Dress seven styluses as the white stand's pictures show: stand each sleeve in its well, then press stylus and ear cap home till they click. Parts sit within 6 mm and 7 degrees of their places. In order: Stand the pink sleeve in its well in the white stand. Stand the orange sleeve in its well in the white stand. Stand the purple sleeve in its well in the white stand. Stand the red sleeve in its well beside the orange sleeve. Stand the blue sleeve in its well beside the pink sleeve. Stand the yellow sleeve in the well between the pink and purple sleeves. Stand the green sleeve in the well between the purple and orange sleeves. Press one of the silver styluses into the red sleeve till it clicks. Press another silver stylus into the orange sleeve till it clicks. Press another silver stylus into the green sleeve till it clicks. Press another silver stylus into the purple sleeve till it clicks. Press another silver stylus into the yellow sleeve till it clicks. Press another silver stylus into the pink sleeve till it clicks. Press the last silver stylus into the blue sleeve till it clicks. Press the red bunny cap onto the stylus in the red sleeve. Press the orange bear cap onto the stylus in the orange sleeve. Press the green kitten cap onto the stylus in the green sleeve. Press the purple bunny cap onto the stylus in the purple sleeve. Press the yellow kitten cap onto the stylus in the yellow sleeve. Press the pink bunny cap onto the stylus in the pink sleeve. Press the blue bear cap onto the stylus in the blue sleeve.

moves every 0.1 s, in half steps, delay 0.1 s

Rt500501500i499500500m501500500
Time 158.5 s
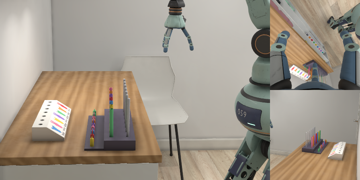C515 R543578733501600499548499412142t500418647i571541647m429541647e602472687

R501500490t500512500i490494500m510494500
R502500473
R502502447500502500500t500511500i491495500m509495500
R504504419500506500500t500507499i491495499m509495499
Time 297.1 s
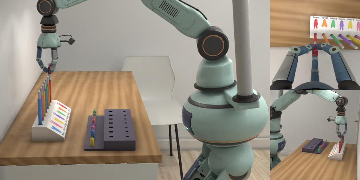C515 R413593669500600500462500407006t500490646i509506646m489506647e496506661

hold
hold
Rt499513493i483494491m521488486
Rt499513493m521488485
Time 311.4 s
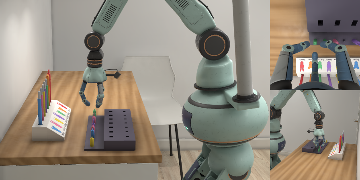C515 R460624656500600500457500410034t500475646i521513646m478513647e510490655

hold
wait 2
R500516500t500505500i497498500m504498500
R500532500
R500538500i497498500m504498500
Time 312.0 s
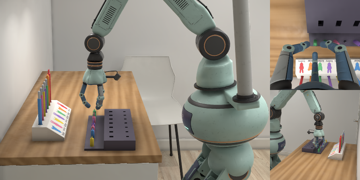C515 R460627656500600500457500410029t500478646i520511646m480511647e508492655

R500536500t500505500i496498500m504498500
R500526500t500504500m504498500
R500514500t500504500i496498500m504497500
R500506500t500505500i496498500m504497500
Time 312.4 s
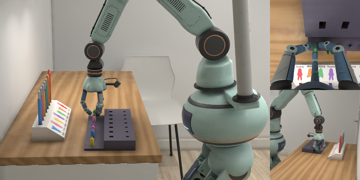C515 R460633656500600500457500410020t500483646i516510646m484509647e504495655

Ri496498500m505497500
Rt500504500i496498500m505498500
R500498500t500505500i496498500m505498500
R500490500i496497500m505497500
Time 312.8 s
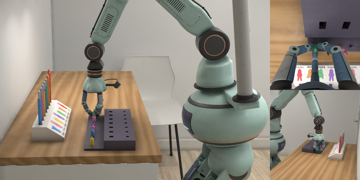C515 R460633656500600500457500410011t500488647i512508647m489507647e504496655

R500480500t500502499i497498499m504497498
R500468500t500505496i491495494m510494493
R498456498t500510494i486492491m515491490
R487438496t500511494i486492491m515492490
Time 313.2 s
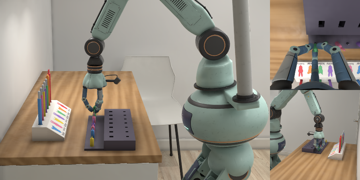C515 R460626656500600500457500410008t500488646i511506646m490505646e508491654

R471424494
R446422490
R427428484
R419432484500498500500
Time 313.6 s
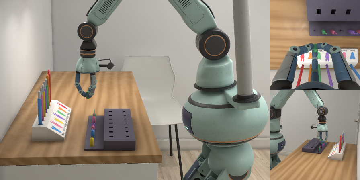C515 R449610653500600500457500410007t500489646i511506646m490505646e513488653

R417432484
R419432484
R420432481
R418436482
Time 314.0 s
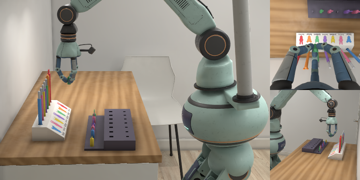C515 R433596650500600500458500409007t500489646i511506646m490505646e510490652

R419444484
R425462485
R437482487
R465504493
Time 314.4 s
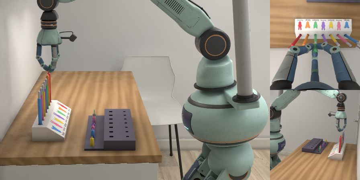C515 R415586646501600500458500409007t500489646i511506646m490505646e499502651

R488516498
R498512500
R500506500
hold
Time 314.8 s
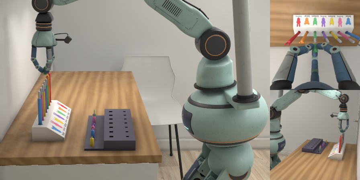C515 R413588646500600500458500409007t500489646i511506646m490505646e497504651

hold
Rm515494491
hold
hold
R500502500
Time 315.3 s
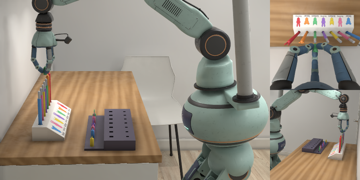C515 R413588646500600500458500409007t500489646i511506646m490505646e497504651

R502504502
R502508502
R502508502
R502510502
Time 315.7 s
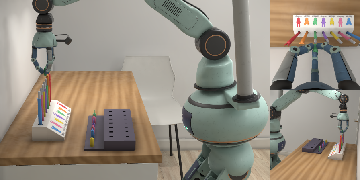C515 R414589646500600500458500409007t500489646i511506646m490505646e498504651

R500508500
R500508500
R500510500
R500510500
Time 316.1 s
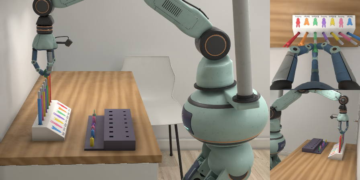C515 R414591646500600500458500409007t500489646i511506646m490505646e497504651

R500508500
R500510500
R500510500
R500508500
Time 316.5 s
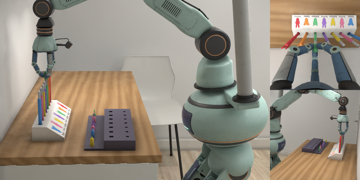C515 R414593646500600500458500409007t500489646i511506646m490505646e497505651

hold
hold
hold
R500508500
R500518500
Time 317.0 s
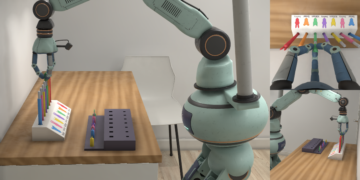C515 R414594646500600500458500409007t500489646i511506646m490505646e496505651

R500526500
R500526500
R500522500
R500518500
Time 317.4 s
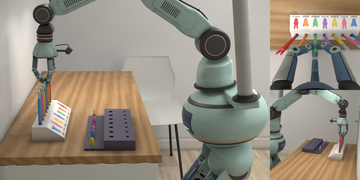C515 R414599646500600500458500409007t500489646i511506646m490505646e495507651

hold
Rm514494493
hold
hold
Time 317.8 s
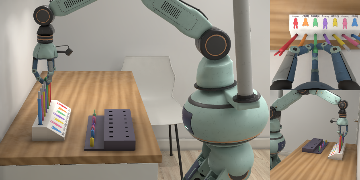C515 R414599646499600500458500409007t500489645i511506645m490505646e495507651

R500508500t500505498i493496497m507497497
R500502500t500499500i500499500m501500500
R500500500t500498500i502501500m499501500
R500500500t500496500i504502500m497502500
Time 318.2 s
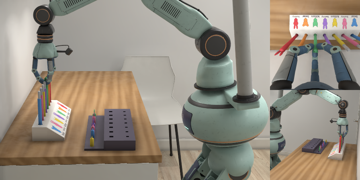C515 R414599646500600500458500409010t500488646i512507646m489506646e496507651

R500494500t500496500m496502500
R500484500i503502500
R500474500t500497500i501501500m497502500
R502472500t500497501i501501501m498502500
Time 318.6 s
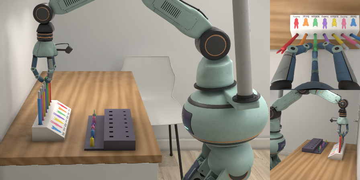C515 R414596646500600500458500409018t500484646i515509646m485508646e496505651

R504476499m498501500
R506482497i501501501
R504490497t500499500
Rm499501500
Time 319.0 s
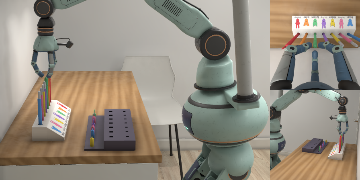C515 R415592646500600500458500409021t500481647i516510647m484509646e498503651

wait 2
Rt500505500i496497500m504498500
hold
Rt500505500i496497500
Rt500505500i495497500m504497500
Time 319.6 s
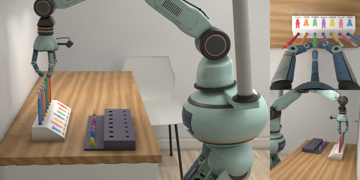C515 R415592646500600500458500409015t500485647i513508647m486508647e498503651

Rt500505500i495497500m504498500
Rt500505500i495497500m504498500
Rt500505500i495497500m504497500
Rt500505500i495497500m504497500
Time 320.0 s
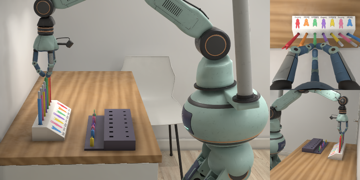C515 R415592646500600500458500409004t500491647i508505647m490506647e498503651

R500502500t500505500m504497500
R500508500i496498499m505497500
R500516500t500504498i494496497m505497498
R500520500t500506497i492495496m506497497
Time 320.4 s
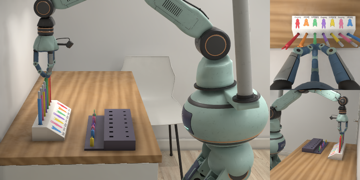C515 R415593646500600500458500409000t500493648i507504648m492504648e497504650

R500524500t500508496i489493494m509495494
R500528500
R502532500500498498500
R502532502
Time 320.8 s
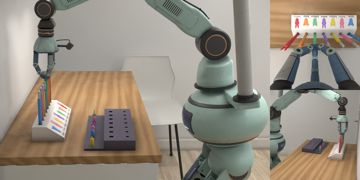C515 R415593646498600500458499409000t500493647i506503648m491505647e498504650

R502532502499500496500
hold
hold
R502534500
hold
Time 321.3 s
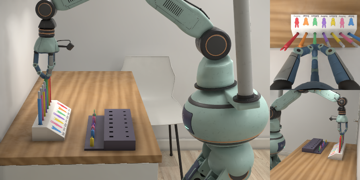C515 R415594646497600500458498409000t500494647i505503647m491504646e498503651

hold
R500536500
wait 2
R502538502
R502542502
R502544500
R502546500
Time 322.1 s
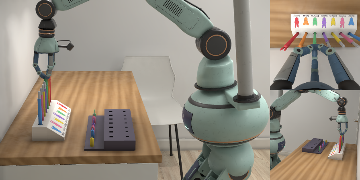C515 R414594646497600500458498409000t500494647i505502647m490504646e498503651

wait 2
R502548502i491495495
R502552502
R502554500
hold
R502554502
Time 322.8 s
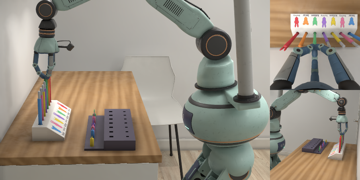C515 R414594646496600499458498409000t500493648i505503647m490504646e498503651

hold
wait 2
R502534500t500506496i493496496m509496497
R502516500t500499498i501501498m502500499
R502504500t500490499i509505499m495504500
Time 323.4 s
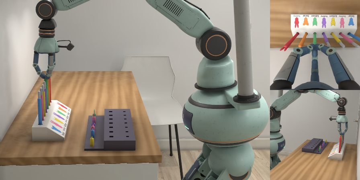C515 R415594646498600500458499409000t500493647i505502647m490505646e498503651

R502496500t500487500i512508500m492505501
R500492500t500487501i512507501m491506501
R498494500t500494500i507504501m495503501
R496504501
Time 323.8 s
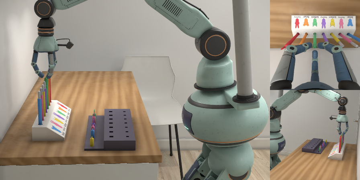C515 R415592646499600500458499409024t500480647i517510647m483510647e498504651

R496512501
R498520500
R500524500
R500524500
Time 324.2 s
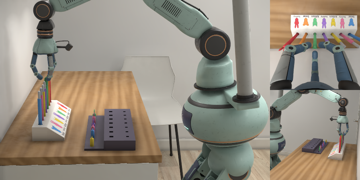C515 R414596646500600500458500409024t500480646i517510647m482510647e496505651

R500520500
hold
hold
hold
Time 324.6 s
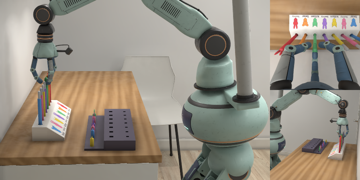C515 R414598646500600500458500409024t500480646i517510647m482510647e496506651

R502502502t500504500i495498500m505498500
hold
Rt500504500i495497500m505497500
Rt500504501i495497500m505497500
Rt500504501i495497500m505497500
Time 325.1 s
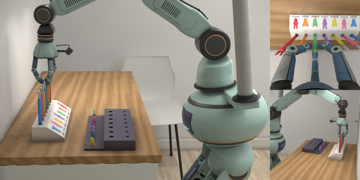C515 R414599646500600500458500409015t500484646i513508647m487508647e496506651

Rt500505500i495497500m505497500
Rt500506499i499499499m501500499
Rt500504498i494497497m506497497
Rt500507496i490494493m511494493
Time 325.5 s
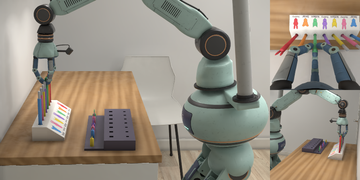C515 R414599646500600500458500409010t500488647i511507647m489507647e496506651

Rt500509495i485491491m515491491
Rt500509495i486492492
Ri487494492
R500498500i487494493m513492492
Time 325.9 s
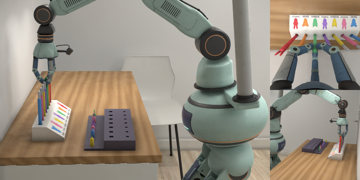C515 R414599646500600500458500409007t500488646i510505646m490506647e496506651

R500496500
R500494500
R500494500
R500496500
